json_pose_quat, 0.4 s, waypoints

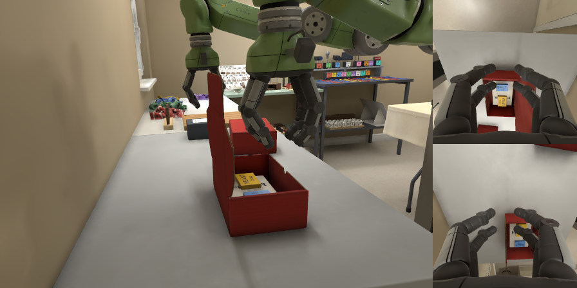R 588 -220 228, -2 0 -100, -100 0 2, 31, tips 18 -23 146, 18 24 147, -18 24 147, -18 -24 147. L 519 200 228, -2 1 -100, 100 0 -2, 31, tips 18 23 146, 18 -23 146, -18 -23 146, -18 24 146. Base. Camera 674 624 346, -13 -95 -28, -99 14 -4
{"right": {"position": [0.588, -0.220, 0.228], "rotation": [0.006, 0.707, -0.707, -0.007], "gripper": 0.031, "thumb": [0.018, -0.023, 0.146], "index": [0.018, 0.024, 0.147], "middle": [-0.018, 0.024, 0.147], "ring": [-0.018, -0.024, 0.147]}, "left": {"position": [0.519, 0.200, 0.228], "rotation": [0.008, -0.706, -0.708, 0.003], "gripper": 0.031, "thumb": [0.018, 0.023, 0.146], "index": [0.018, -0.023, 0.146], "middle": [-0.018, -0.023, 0.146], "ring": [-0.018, 0.024, 0.146]}, "base": [0.000, 0.000, 0.000]}

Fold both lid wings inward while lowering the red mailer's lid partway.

{"right": {"position": [0.590, -0.221, 0.231], "thumb": [0.018, -0.024, 0.146], "ring": [-0.018, -0.025, 0.146]}, "left": {"position": [0.588, 0.199, 0.232], "rotation": [0.010, -0.706, -0.708, 0.004], "index": [0.018, -0.024, 0.146], "middle": [-0.018, -0.024, 0.146]}}
